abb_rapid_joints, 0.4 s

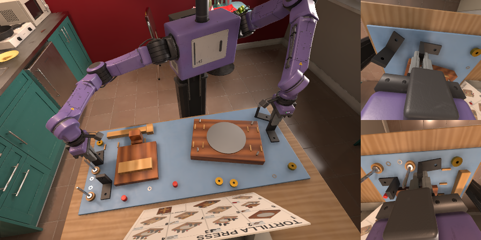R joints 122 106 65 83 41 117 -140, 333 -681 80, 1 0 -100, -98 18 -1, 12. L joints 129 9 34 89 -22 -64 127, 534 96 81, 0 0 -100, 92 -39 0, 11. Torso joints 765. Base. Camera 844 -440 709, -62 21 -76, 41 91 -9
T_ROB_R: MoveAbsJ [122.5,106.1,65.3,83.5,41.3,117.2,-140.1], vmax, fine, tool0;
T_ROB_R: g_MoveTo 11.6;
T_ROB_L: MoveAbsJ [129.2,9.4,34.2,89.4,-22.3,-63.8,127.1], vmax, fine, tool0;
T_ROB_L: g_MoveTo 11.4;
Set_torso [764.8];
Set_base [0.0,0.0,0.0];

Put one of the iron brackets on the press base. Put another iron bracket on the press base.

T_ROB_R: MoveAbsJ [120.6,106.0,72.2,87.4,36.6,126.1,-140.7], vmax, fine, tool0;
T_ROB_R: g_MoveTo 0.4;
T_ROB_L: MoveAbsJ [130.1,8.5,37.1,86.2,-19.3,-69.6,127.7], vmax, fine, tool0;
T_ROB_L: g_MoveTo 0.4;
